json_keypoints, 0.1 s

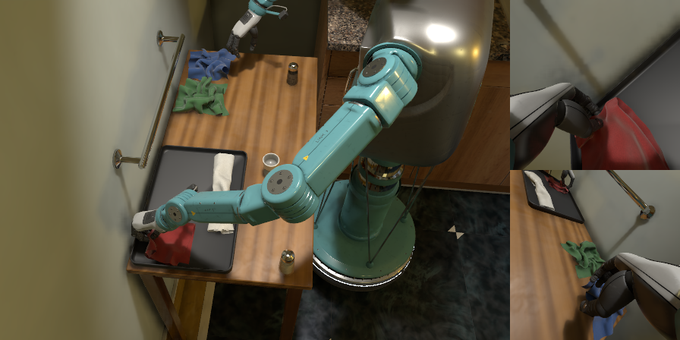R 542 -165 112, 0 0 -100, 65 76 0, 40, tips 15 19 125, 21 75 126, 4 74 126. L 541 539 28, 6 1 -100, -97 -25 -6, 0, tips 15 -44 122, 21 -57 125, 4 -56 124. Base. Camera 83 983 1107, 20 -56 -81, -94 -34 0
{"right": {"points": [542.0, -164.7, 232.2, 522.3, -187.7, 112.2, 561.3, -141.5, 112.1], "thumb": [14.8, 19.1, 124.7], "index": [21.2, 74.6, 125.6], "middle": [4.2, 74.4, 125.6]}, "left": {"points": [533.9, 537.4, 147.5, 531.4, 536.0, 27.1, 550.7, 541.1, 28.3], "thumb": [14.7, -43.8, 122.0], "index": [21.0, -56.7, 124.5], "middle": [4.2, -56.0, 123.9]}, "base": [0.0, 0.0, 0.000]}

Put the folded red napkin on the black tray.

{"right": {"points": [542.0, -164.7, 232.2, 522.1, -187.8, 112.2, 561.4, -141.3, 112.1], "thumb": [15.0, 18.9, 124.8], "index": [21.1, 74.7, 125.6], "middle": [4.2, 74.9, 125.6]}, "left": {"points": [534.0, 537.4, 144.4, 532.4, 536.4, 24.0, 551.7, 541.5, 25.4], "thumb": [18.1, -62.7, 113.0], "index": [20.4, -43.0, 118.4], "middle": [4.5, -50.8, 121.6]}, "base": [-0.1, 0.0, 0.000]}
